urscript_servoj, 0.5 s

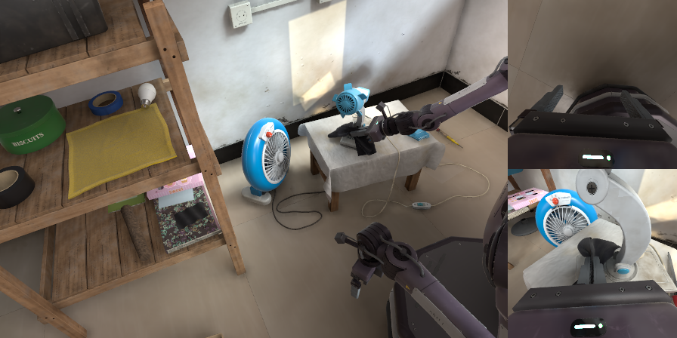R joints 55 57 -104 73 18 -9 -92, 642 -366 353, 86 13 -50, 15 -99 0, 4. L joints -20 8 -20 114 6 -92 16, 322 134 309, 0 0 -100, 0 -100 0, 110. Torso joints 309. Base. Camera 171 619 1285, 52 -47 -71, -75 -65 -13
servoj([0.9647, 1.0029, -1.8173, 1.2738, 0.3064, -0.1496, -1.5989]) # right
rq_move(246) # right
servoj([-0.3570, 0.1438, -0.3541, 1.9951, 0.1006, -1.6108, 0.2803]) # left
rq_move(0) # left
set_torso([0.309])
set_base([0.000, 0.000, 0.0000])

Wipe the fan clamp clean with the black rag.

servoj([0.9670, 1.1390, -1.8975, 1.4515, 0.3966, -0.1867, -1.6351]) # right
rq_move(253) # right
servoj([-0.3567, 0.1439, -0.3541, 1.9983, 0.1006, -1.6143, 0.2805]) # left
set_torso([0.308])
